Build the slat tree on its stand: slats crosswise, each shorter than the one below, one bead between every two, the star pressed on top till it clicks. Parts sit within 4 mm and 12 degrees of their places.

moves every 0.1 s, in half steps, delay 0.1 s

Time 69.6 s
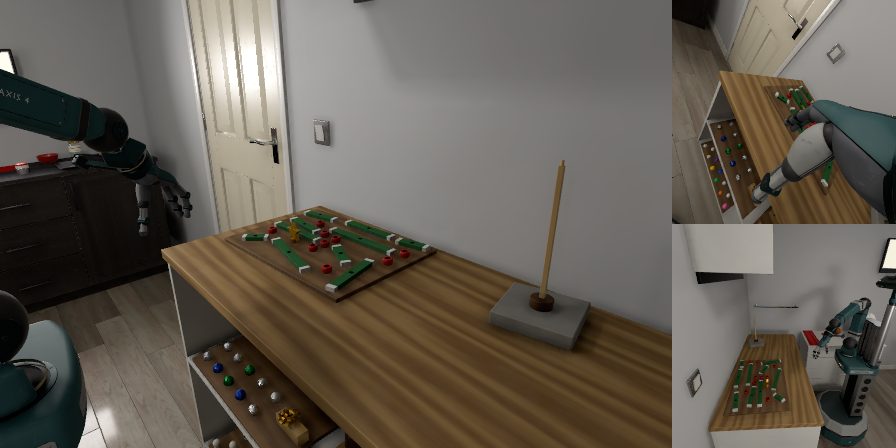C520 R406574465499600500537500593096t515488623i521606624m504606625e369495358

hold
Rm500498500
Ri498500500m500481499
Ri496500500m500456485
Ri495500500m501445462
Rm502458456
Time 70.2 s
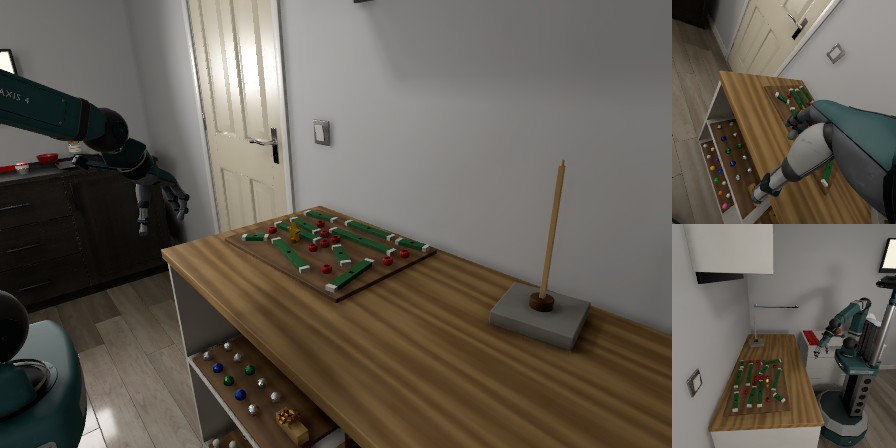C520 R406574465499600500537500593081t515488623i518606624m504562610e369495358

Ri498500500m502481468
Rm501495486
Rm501499494
Rm500500496
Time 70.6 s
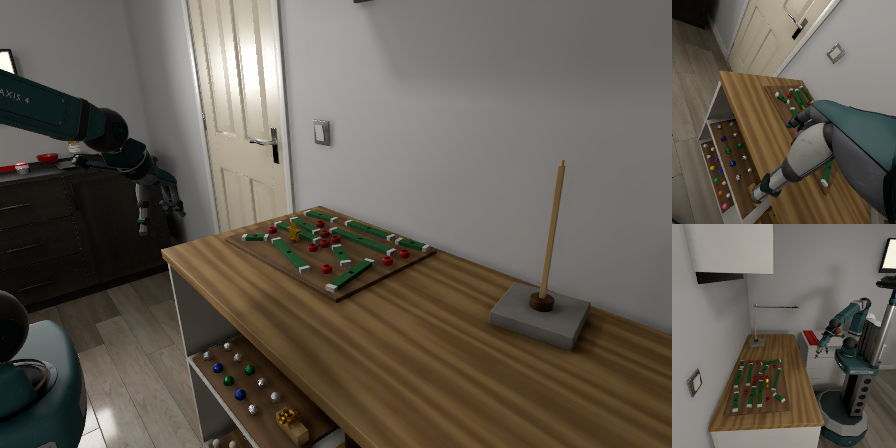C520 R406574465499600500537500593071t515488623i516605624m506543578e369495358

R500496500m500500497
R500486500e500488500
R500474500m500500499e500472500
R500462500e500460500
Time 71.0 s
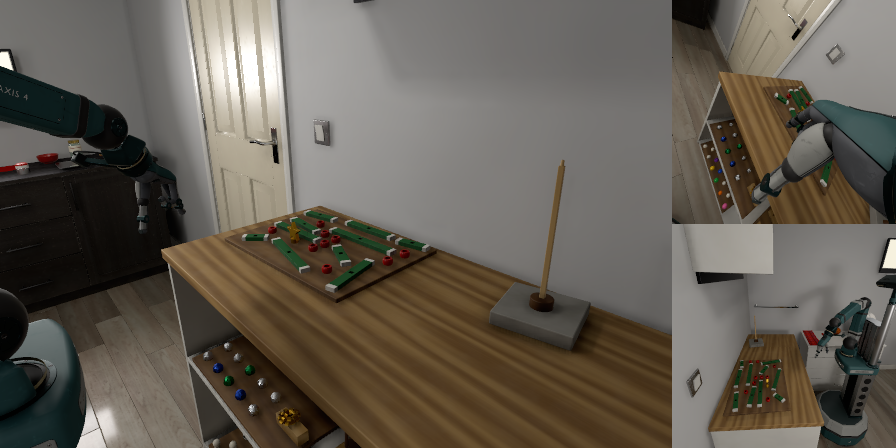C520 R406571465499600500537500593071t515488623i516605624m506543575e369492357

R500454500e500458498
R500446500e498458496
R500452500e500458498
R500458500e500458500
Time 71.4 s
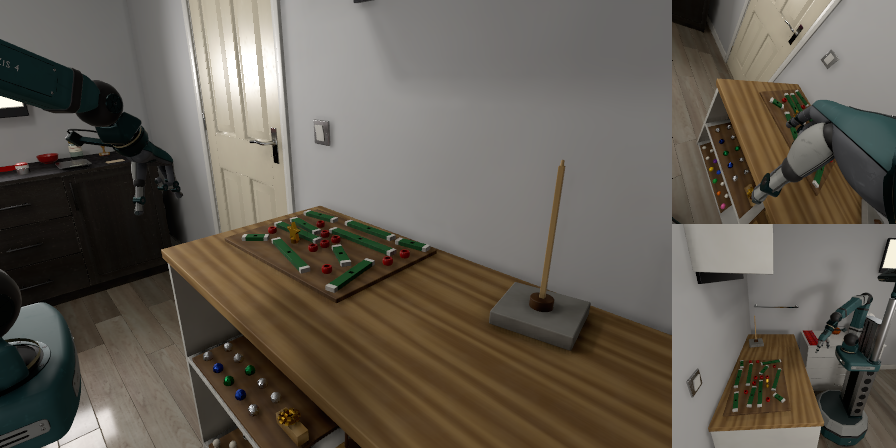C520 R405560465499600500537500593072t515488623i516605624m506543574e369483357

R500460500e500458500
R500458500e500458500
R500458500e500458500
R500458500e500458500
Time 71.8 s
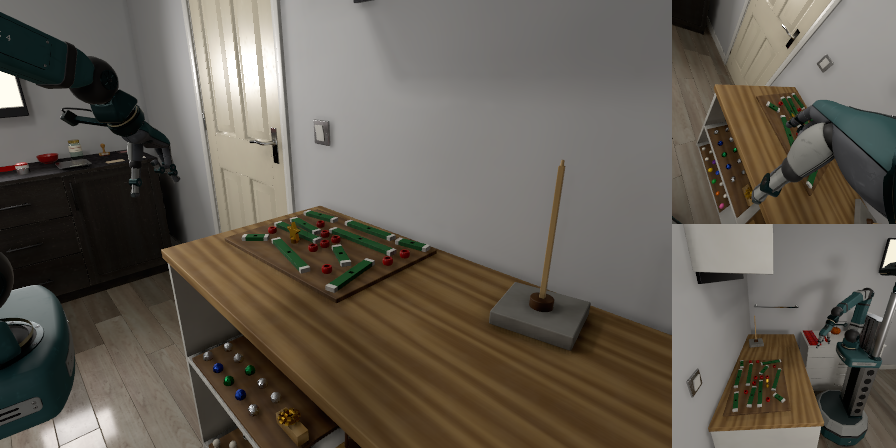C520 R405551465499600500537500593072t515488623i516605624m506543574e369474357

R500460500e500458500
R500458500e500458500
R500458500e500458500
R500458500e500458500
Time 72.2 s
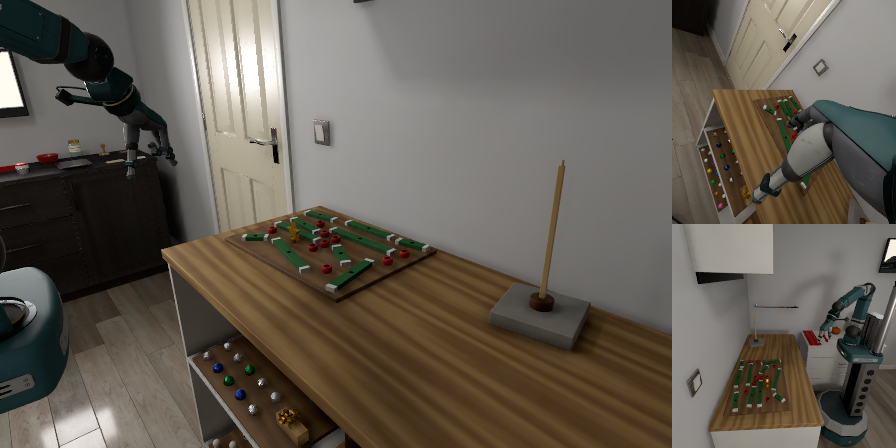C520 R405542465499600500537500593072t515488623i516605624m506543574e369465357

R500460498e500458500
R500464498e500458502
R500474500e502460504
R502486500e502476504
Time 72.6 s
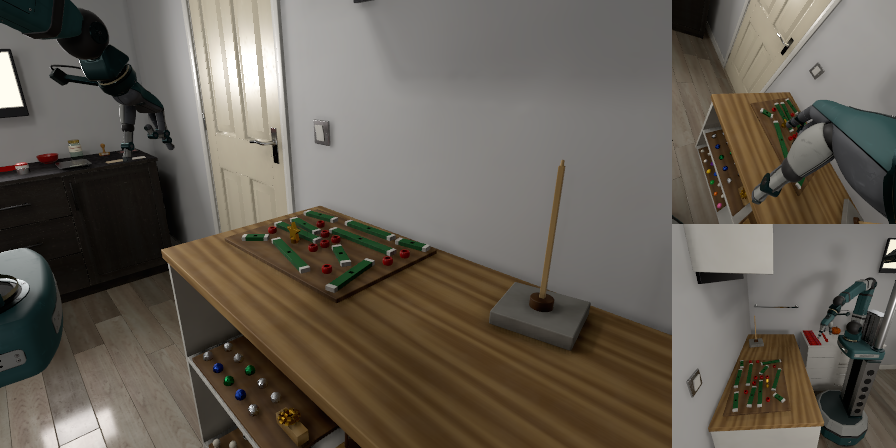C520 R405535465499600500537500593072t515488623i516605624m506543574e369457357

hold
hold
R500498500
hold
Rt500501500i500499500
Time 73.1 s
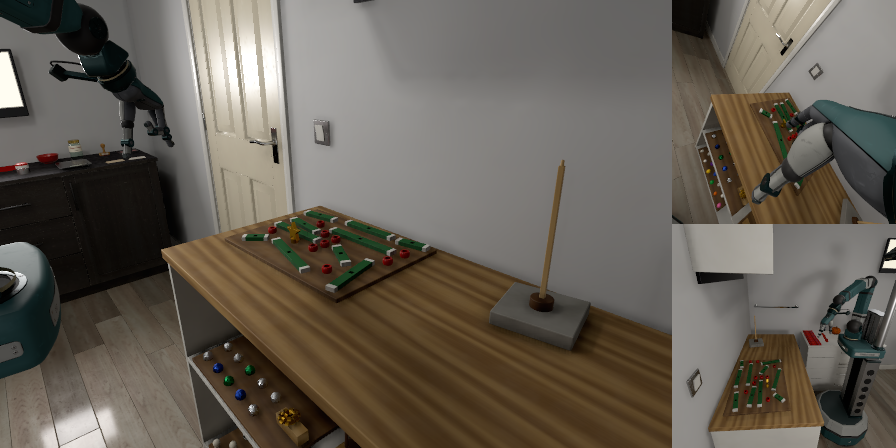C520 R406534465499600500537500593072t515488623i516605624m506543574e369456358

R510508503500500498500t500512501i499489501
R529522508500502496500t500512501i499488501
R553542515500502492500t500515501i500485501
R577562522499502488500t500513500i500486500
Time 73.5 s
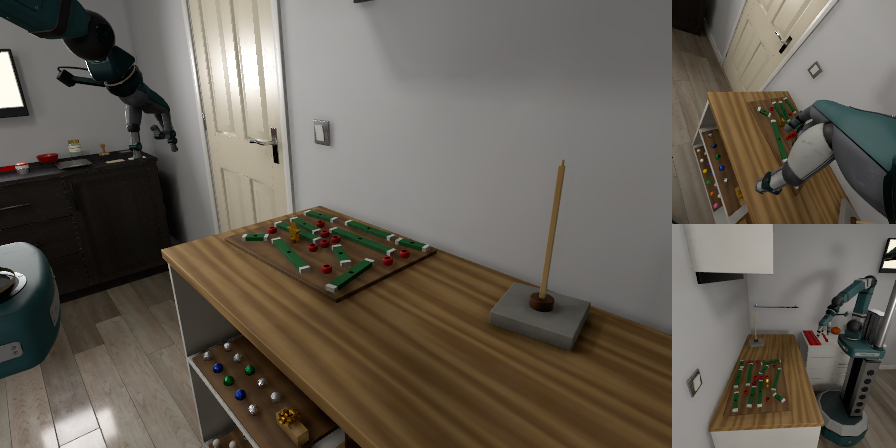C520 R411539467502600500537499593052t515500624i515592625m506543574e370455363

R594574525497500486500t500513500i500487500
R602578526497500484500t500513500i500488500
R606580526499498482500t500501500i500499500
R606580524497498482500t500512499i501488499m500500498
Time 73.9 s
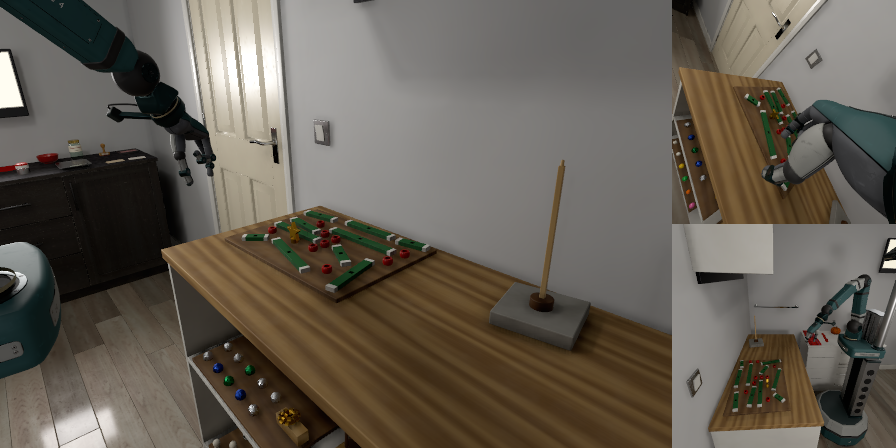C520 R432555473513599498537497593031t515514624i515578625m506543574e380455383

R606580524497496482500t500502500i500496500m499500500
R604580526497496482500t500503500m500500501
R604580526497496482500t500504500i500495500m500500501
R604578524495494482500t501520496i502480495m500500498
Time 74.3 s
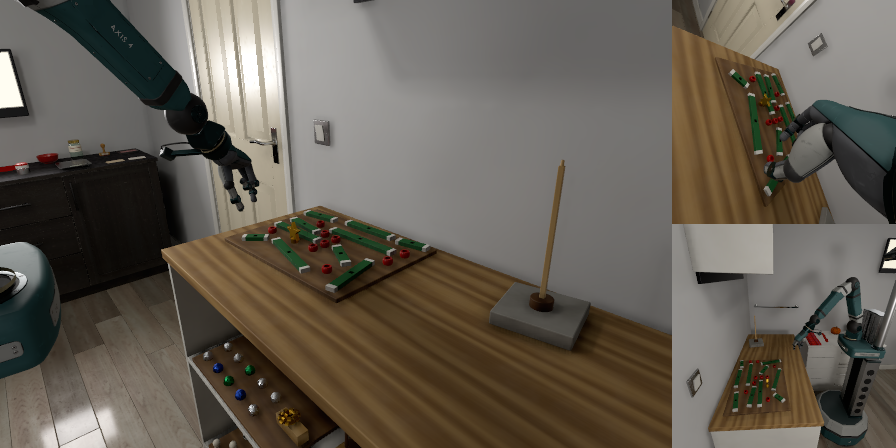C520 R453572479524597495534496594025t515518624i515573625m506543574e396461401

R604580524495494482500t500501500i500499500m500501500
R604580526495494482500t500496501i499507501m500500501
R604580526493492482500
R602580526493492482500
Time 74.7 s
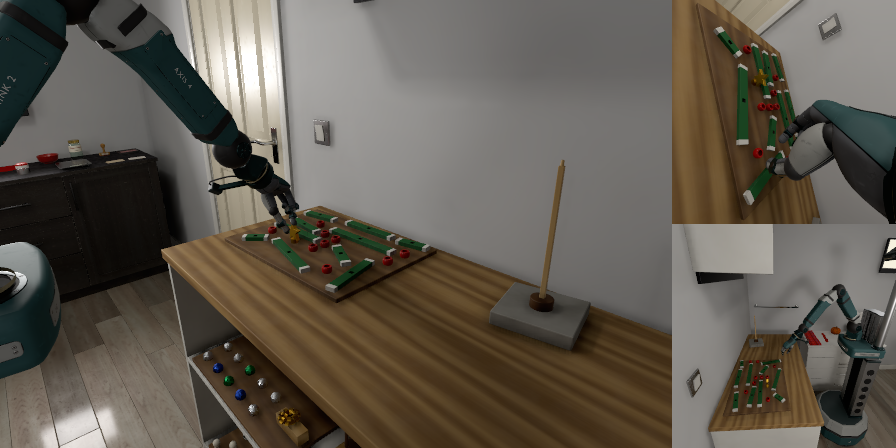C520 R475589485535593492529498596022t515521625i515572625m506544574e412475415

R600578526493492482500t500499500
R598578526493492482500
R583566523495492484500
R563548516495494488500
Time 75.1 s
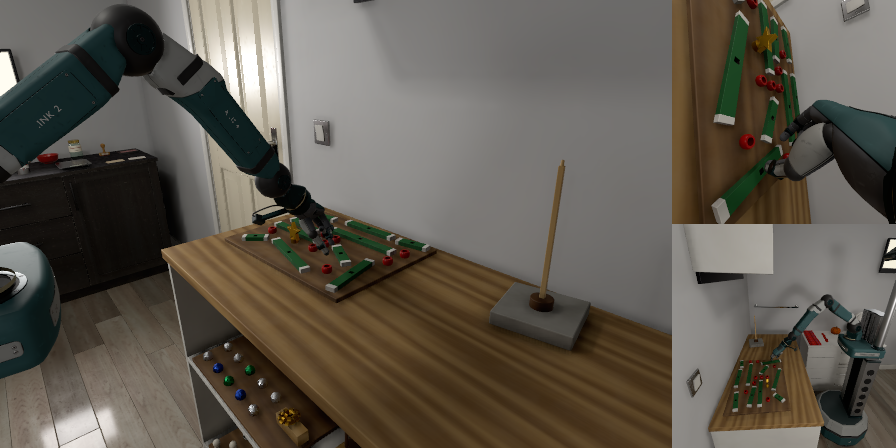C520 R495605490546588489523500597023t515520625i515573625m506543575e425493424

R537526510498496492500
R514510503
hold
hold
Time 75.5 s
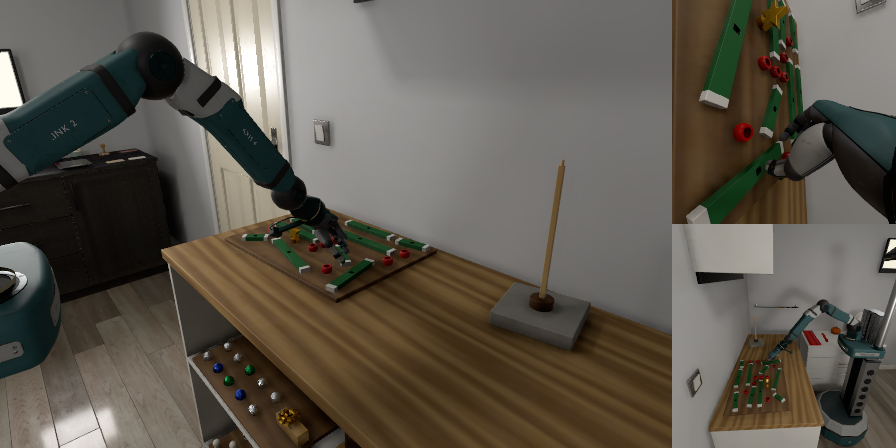C520 R500609491549587489521500598023t515520625i515573625m506543575e428498425

hold
B500500505
B500500517
B500500529
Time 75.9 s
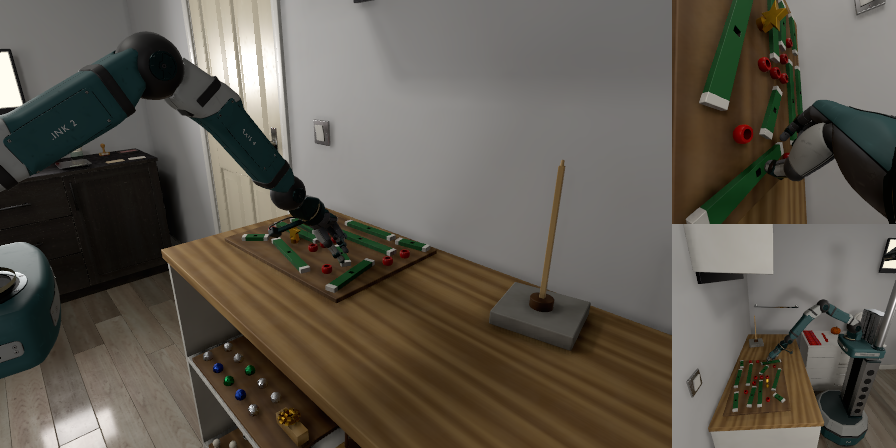C520 R498609494549587490519500598023t515520625i515573625m506543575e427498427

R498500502 B500500528
B501500515
R502500498 B509500503
B524500499
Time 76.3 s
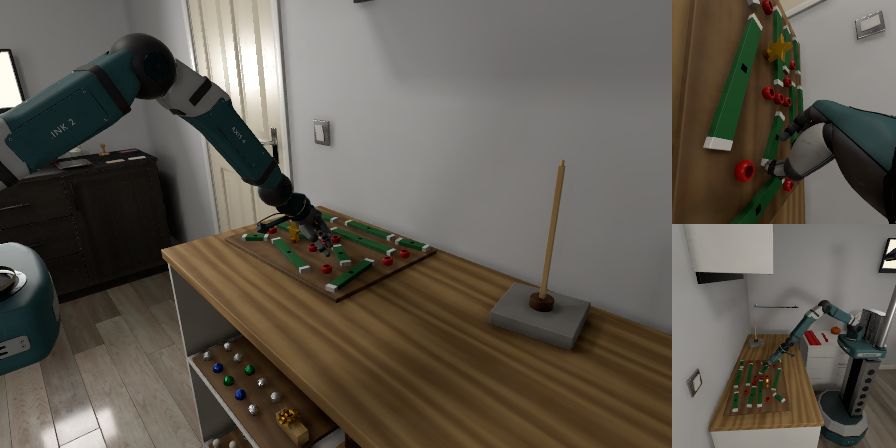C520 R492608501550586493514500599023t515520625i515573625m506543575e425498431

B540500499
B549500500
R502502502 B551500500
B546500500
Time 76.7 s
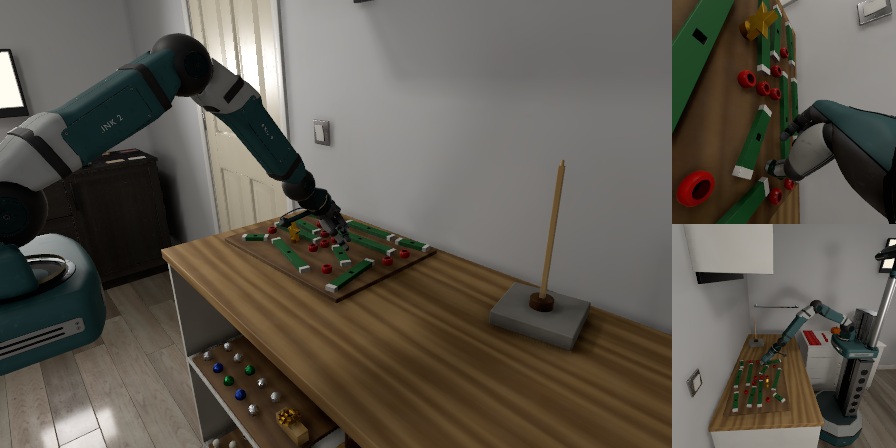C520 R507609513549587493514500599023t515520625i515573625m506543575e440498442

B534500499
B518500499
B505500495
B500500484
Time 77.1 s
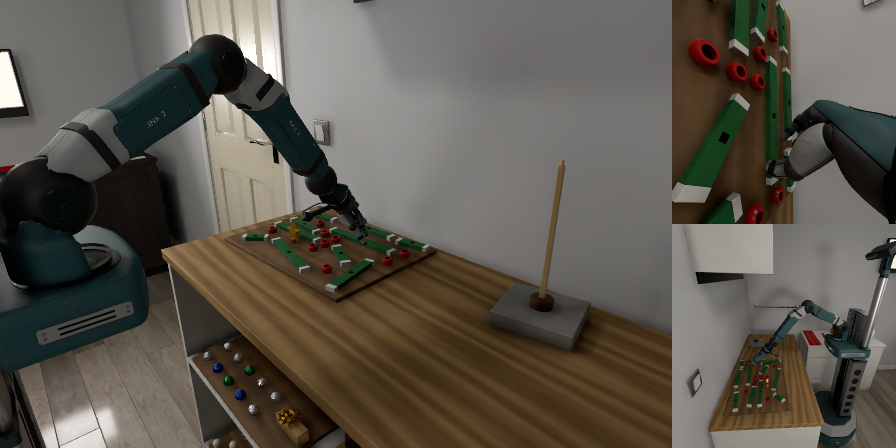C520 R515609518549587493515500599023t515520625i515573625m506543575e448498448

B499500469
R504502500 B500500455
R502500498 B500500443
R502498498 B500500434
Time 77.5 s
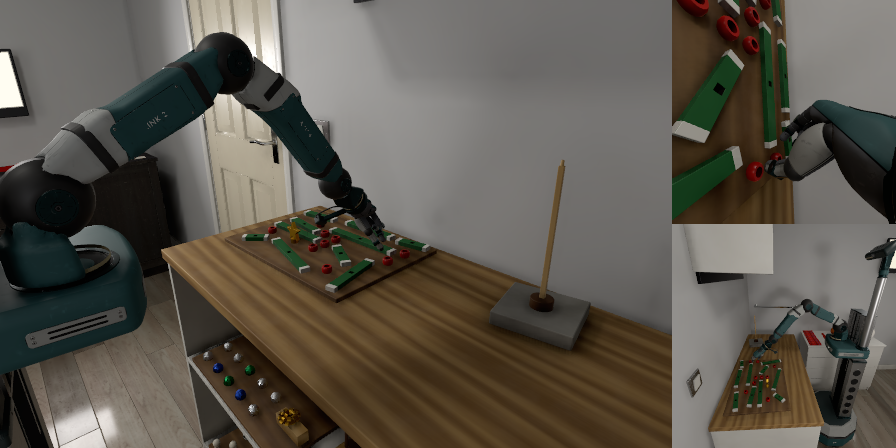C520 R531609501548587487527500596023t515520625i515573625m506543575e455497440

R502500498 B500500428
B500500426
B500500427
B500500432
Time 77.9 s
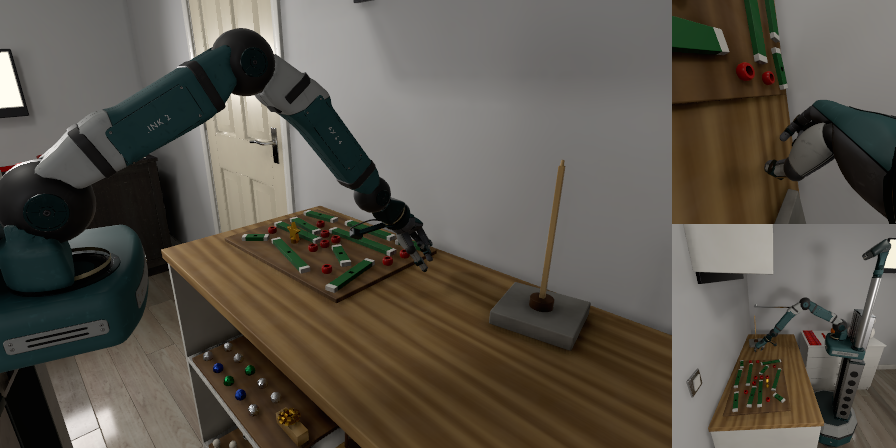C520 R553609467544587476547500588023t515520625i515573625m506543575e465498423

B500500439
B500500449
R500500500 B500500462
R498500502 B500500477
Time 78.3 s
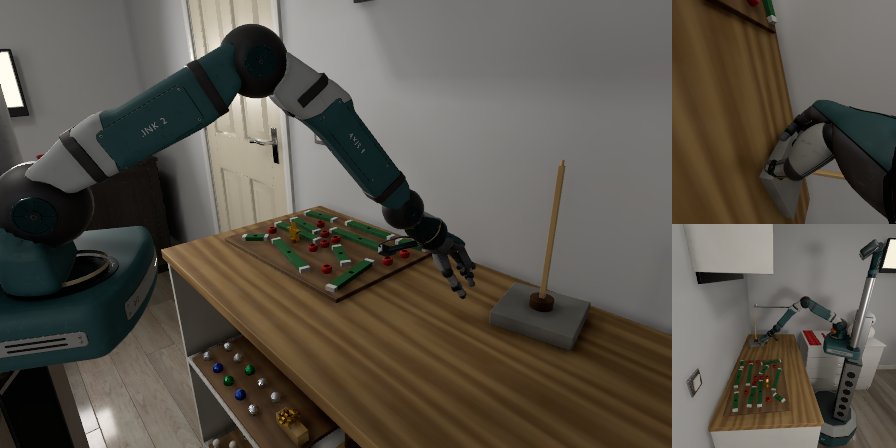C520 R564609440540587470560500580023t515520625i515573625m506543575e471498411

B500500491
R498500502
hold
hold
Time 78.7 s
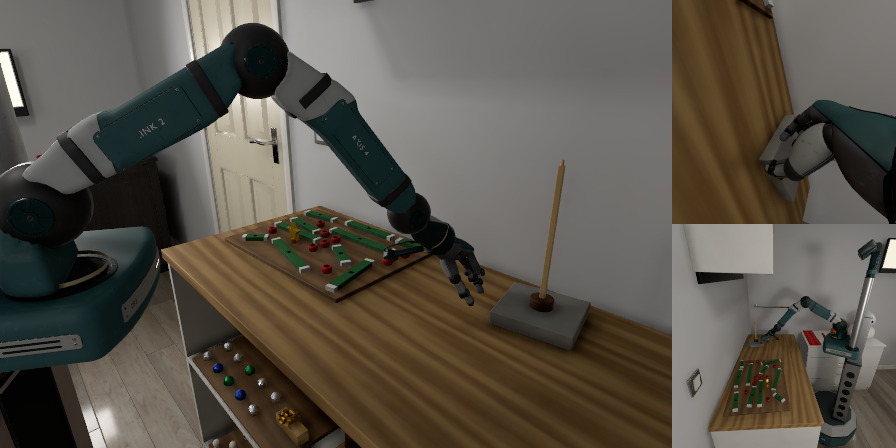C520 R564609438540587469561500579023t515520625i515573625m506543575e471498409

hold
R504518496
R510536491500502500500
R515544485500504500500
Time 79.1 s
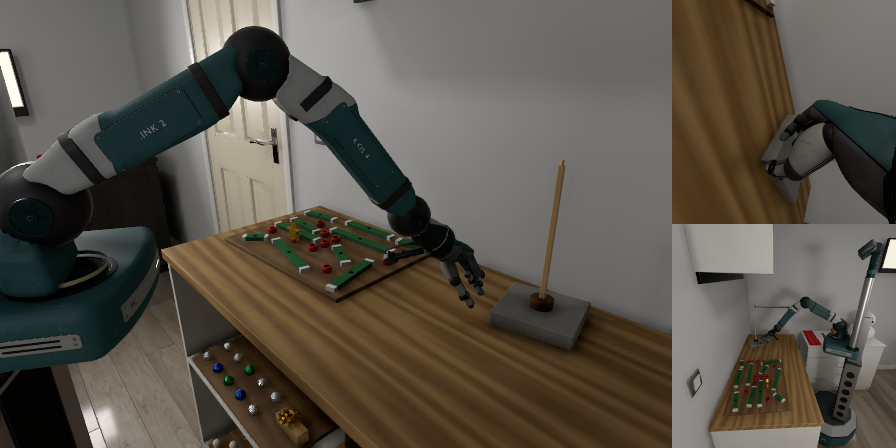C520 R565613437539587469562500579023t515520625i515573625m506543575e473501410

R519536481500504500500
R517520477500504500500
R511508475500504500500
R506500474500504500500
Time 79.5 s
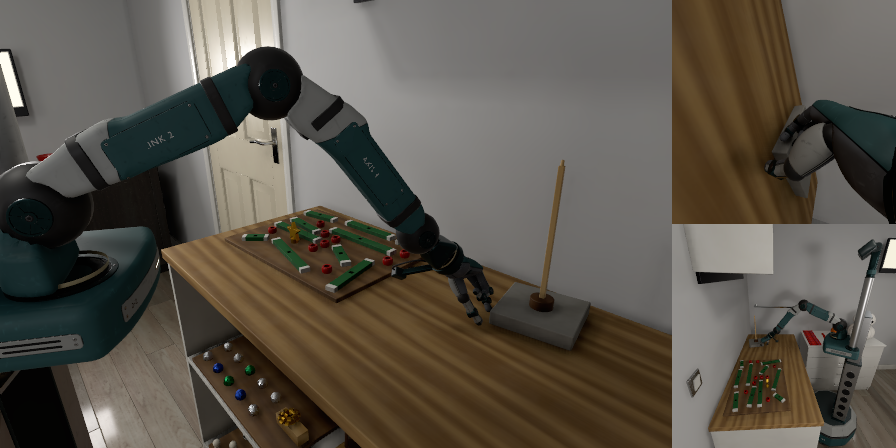C520 R568618433538587468564500577023t515520625i516574625m506543575e475505408

R506500464500506500500
R508502457500506500500
R509500455500506498500
R510498459500506498500i498500500
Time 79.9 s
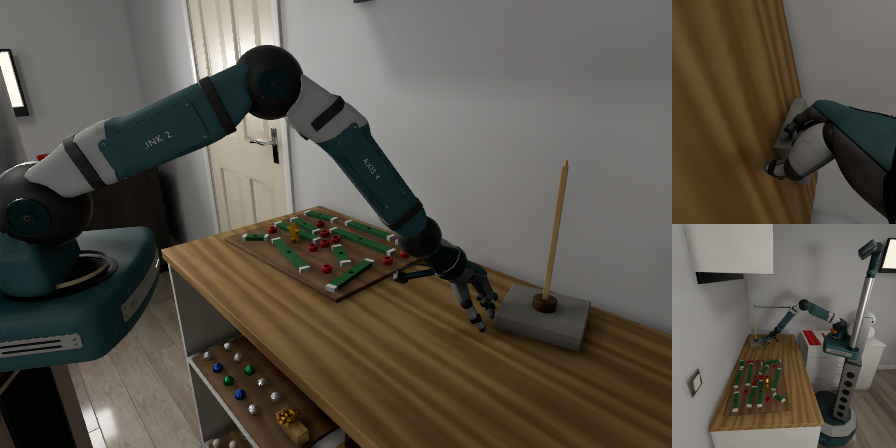C520 R568618427537587467566501575023t515520625i517573625m506543575e476504406

R510498463500506500500
R508498473502506500500i497501500
Ri497502500
hold
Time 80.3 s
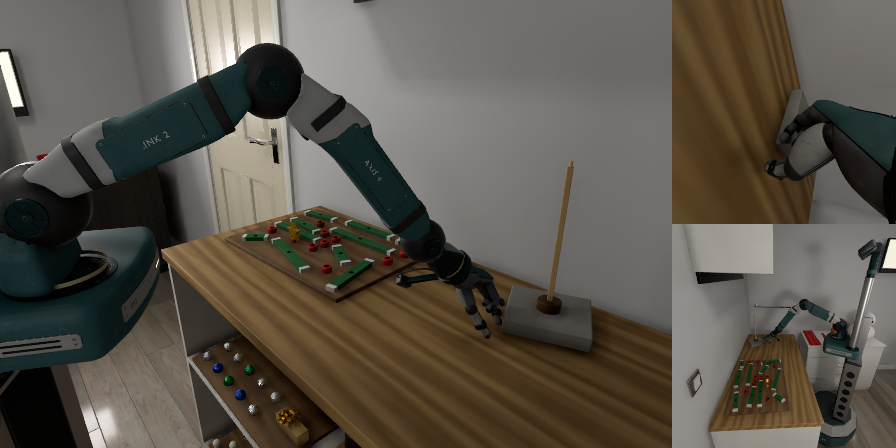C520 R569618423536587466568500573022t515520625i515572625m506543575e476504404

Ri498503500
R504498496
R502494498500500498500i498504500
R494478502500498498500
R484466509500498500500i498504501
R477468519502498502500
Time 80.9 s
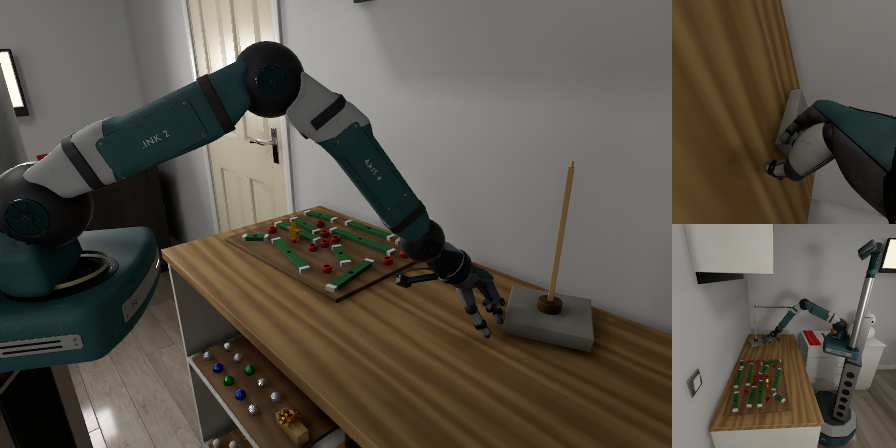C520 R568615423537587466568500573024t515520625i514575625m506543575e474501404

R474474536504498504500i501499500
R466482562510500505500
R457486587514500507500
R452490603517500509500i501499500
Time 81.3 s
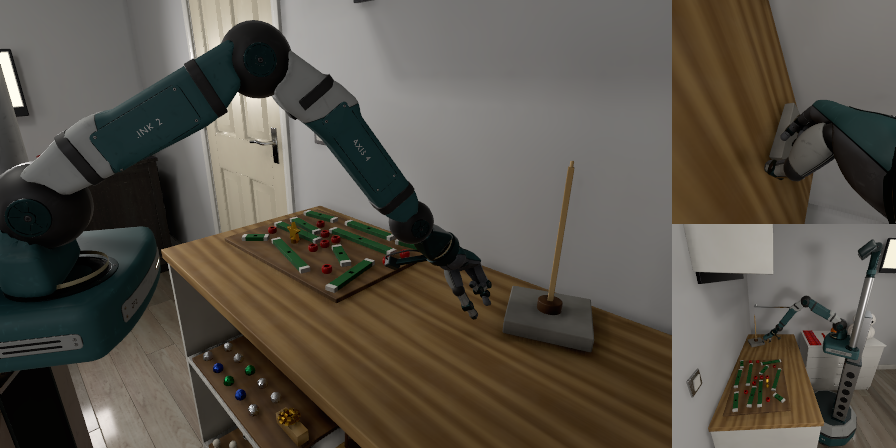C520 R562610434534589471567498574024t515520625i515575625m506543575e470496409

R450494609517500511500
R450496611517500513500
R450496613517502513500
R448494613517502513500
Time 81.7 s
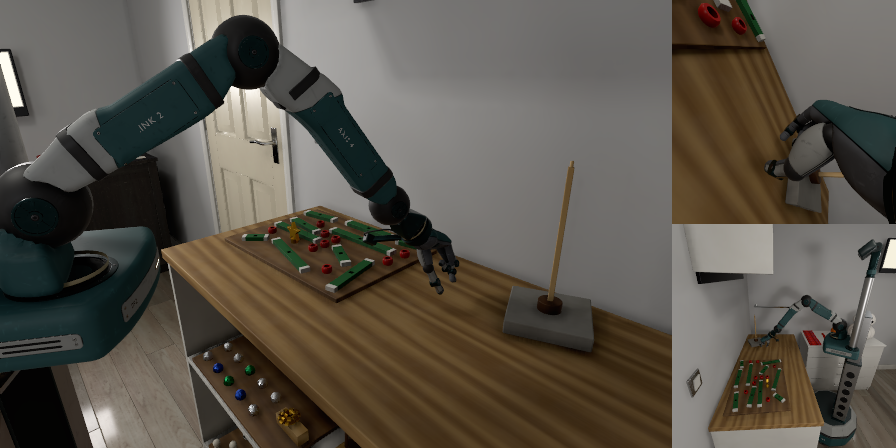C520 R551609457527595482568495573023t515520625i515574625m506543575e466495418

R448496613515502513500
R450494613515502513500
R448496613515502513500
R448496613513502513500
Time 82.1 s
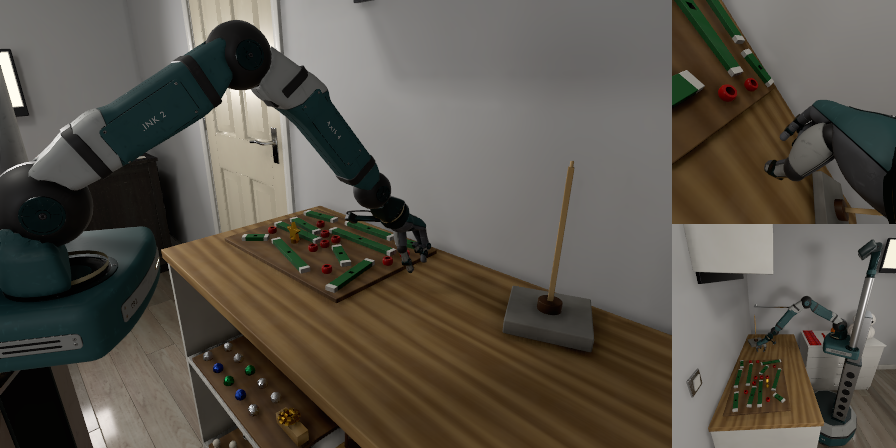C520 R540608480517598493570493571023t515520625i515574625m506543575e461496427

R448496613513502515500
R449496615513504515500
R449496615513504515500
R448496613511504515500
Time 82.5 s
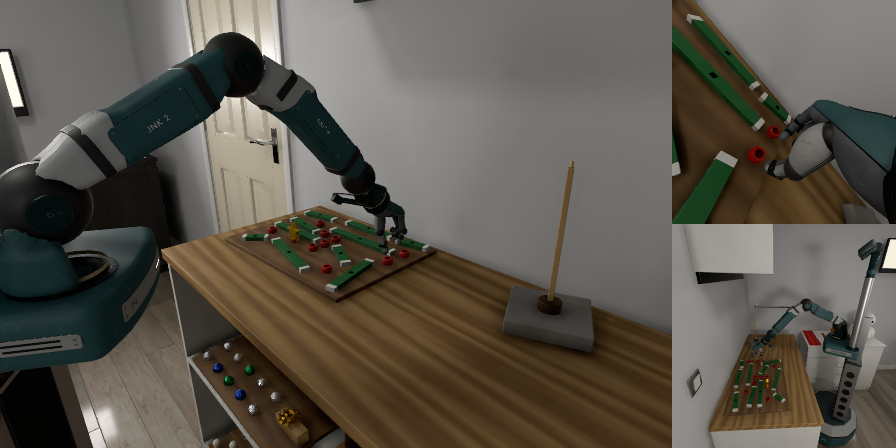C520 R529608505506600501572495569023t515520625i515574625m506543575e456501437

R448496611511504515500
R450496609511504513500
R455496597509504514500
R466496574507504510500
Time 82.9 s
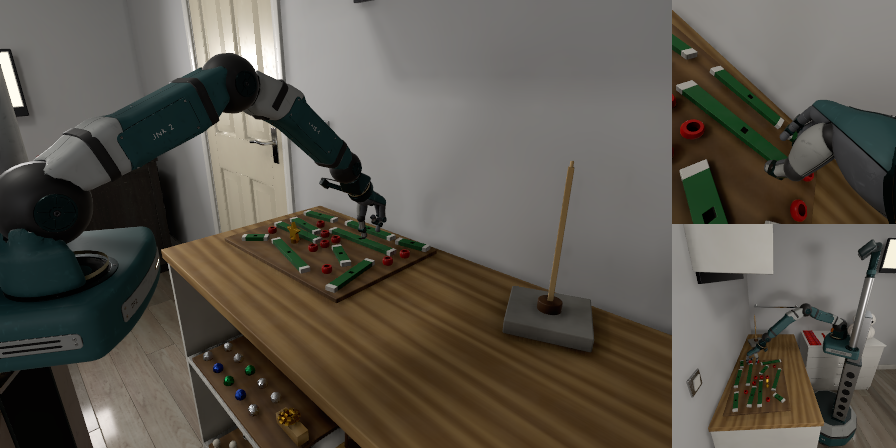C520 R518607528495600508574498567023t515520625i515574625m506543575e452509446

R477498547504502506500
R489500521
R496498506
hold
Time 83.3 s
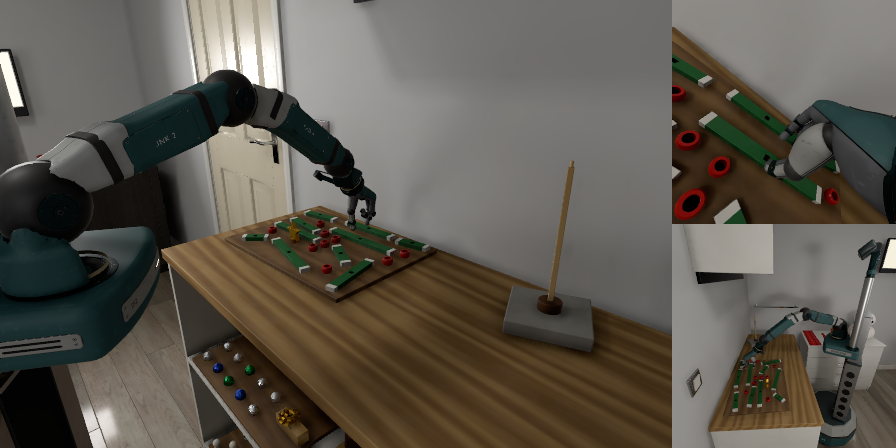C520 R514607536491599510575500566023t515520625i515574625m506543575e451512449

R498500502
hold
R498508502
R498530502
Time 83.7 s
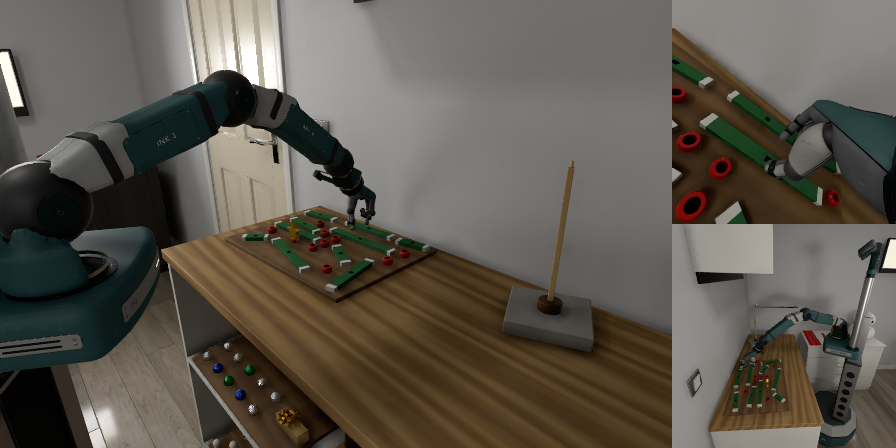C520 R514607537491599511575500566023t515520625i515574625m506543575e451513449

R496548502
R498552502
R498538502500500500500
R500520500
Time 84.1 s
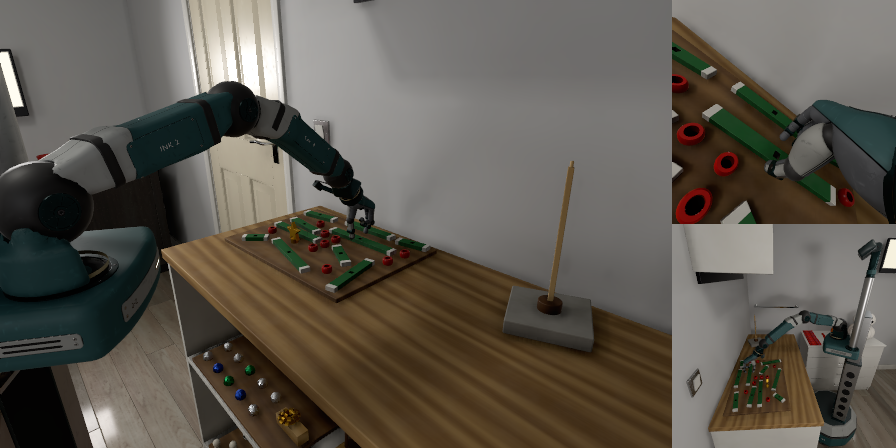C520 R513616537491599510575500566023t515520625i515574625m506543575e452519451

Rt500510500i500490500
R500502498t500512500i500488500
Rt500509500i500490500
Rt500504499i500496499m500500499
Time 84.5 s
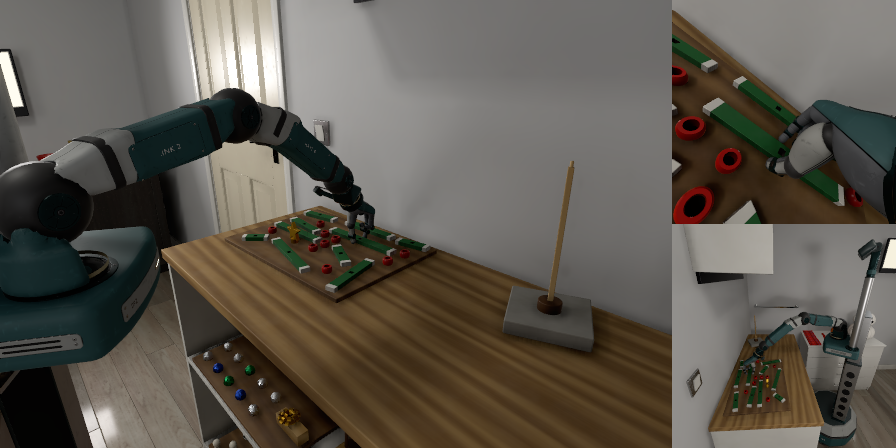C520 R513618537491599511575500566012t515528625i515566626m506543575e452520451

Rt500509497i501491497m500500497
R500502500t501515495i502486495
Rm500500497
R500494500t501516496i502486496m500500497
R502478500m500500497
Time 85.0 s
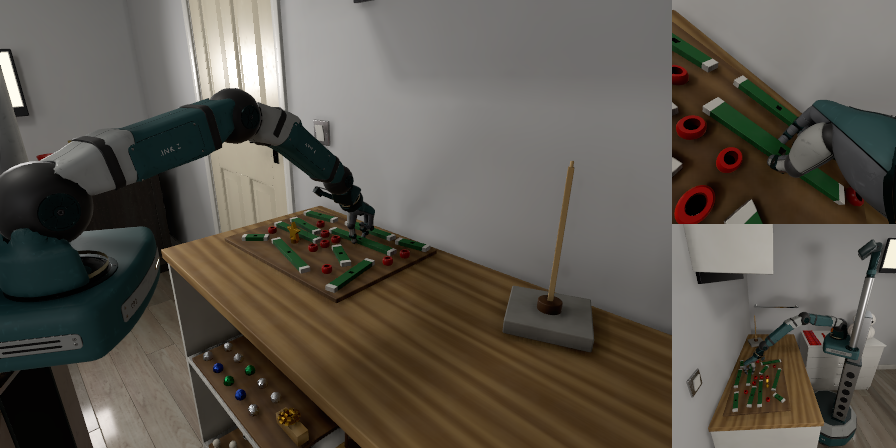C520 R513618537491599510575500566010t515529624i515565625m506544571e452520451

R506462494500502500500m500500497
R515456479500504500500i502485495m500500497
R528460460500506500500
R543468441500510500500m500500497
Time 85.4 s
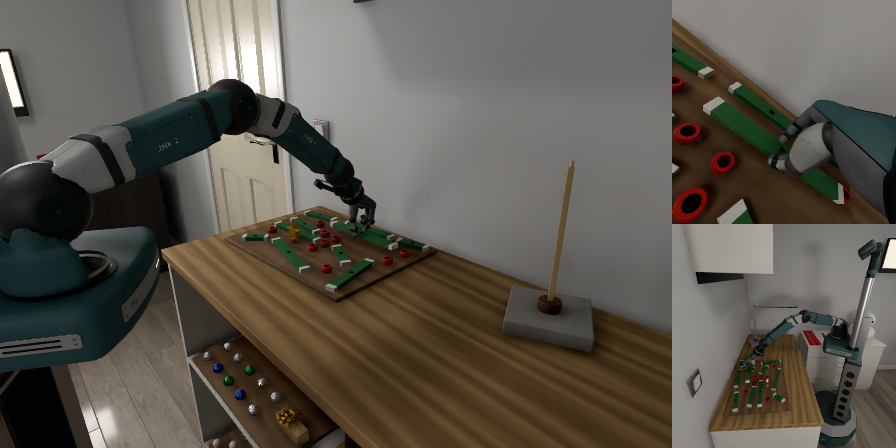C520 R515610534491599511576500565010t515529624i515565625m506544567e452512448

R556478423500514500500
R565486410500518500500m500500497
R569492406500518500500
R570496402498518500500
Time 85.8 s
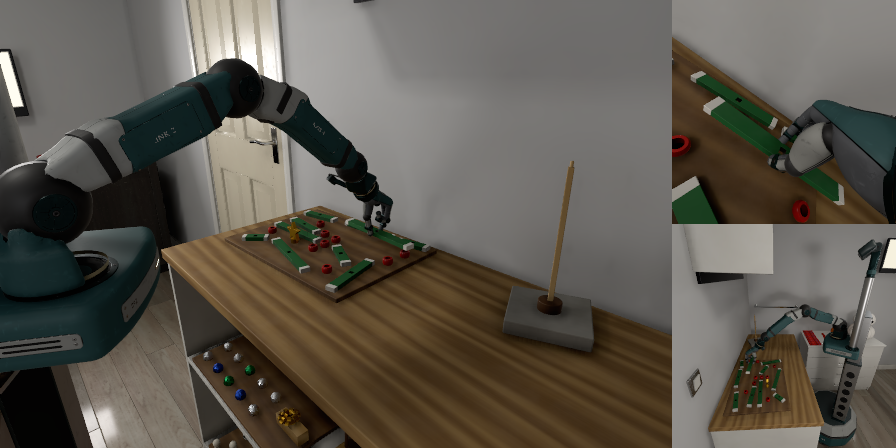C520 R527606518493599512583499556010t515529624i515565625m506544564e457506440

R570498400498518500500m500501499
R572502400500520500500
R574504400500520500500
R574508398500520500500
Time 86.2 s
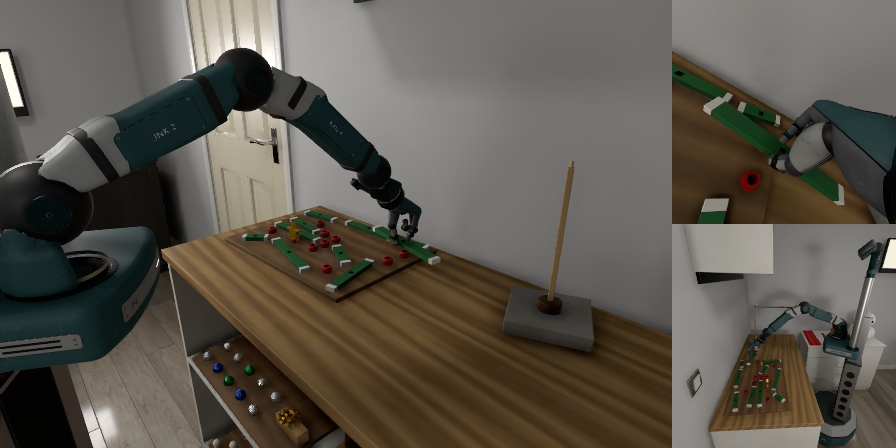C520 R542606498494599513590500543010t515529624i515565625m506545563e464504431

R568514402500518500500
R559524416500516500500
R548536433498512500500
R535546450498508500500
